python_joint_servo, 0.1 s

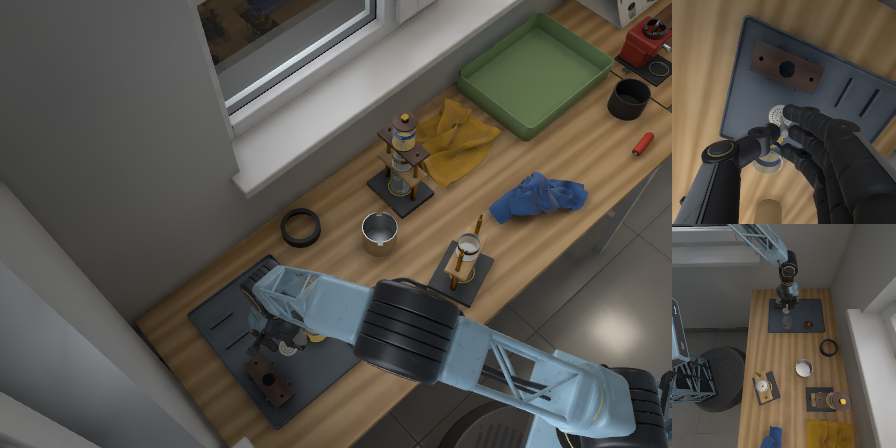R joints -22 44 -27 104 30 39 -14, 723 25 133, 0 0 -100, 99 -13 0, 9, tips 0 -17 175, 30 7 177, 0 15 179, -30 6 176. Torso joints 531. Camera 340 422 1564, 24 -43 -87, -91 -41 -5
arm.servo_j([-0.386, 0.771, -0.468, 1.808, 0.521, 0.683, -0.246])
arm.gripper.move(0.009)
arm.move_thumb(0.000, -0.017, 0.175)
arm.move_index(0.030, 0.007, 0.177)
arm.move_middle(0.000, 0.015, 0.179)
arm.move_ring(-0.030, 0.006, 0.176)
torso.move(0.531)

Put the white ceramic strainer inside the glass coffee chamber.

arm.servo_j([-0.381, 0.692, -0.503, 1.829, 0.471, 0.742, -0.246])
arm.gripper.move(0.000)
arm.move_thumb(0.000, -0.012, 0.173)
arm.move_middle(0.000, 0.007, 0.176)
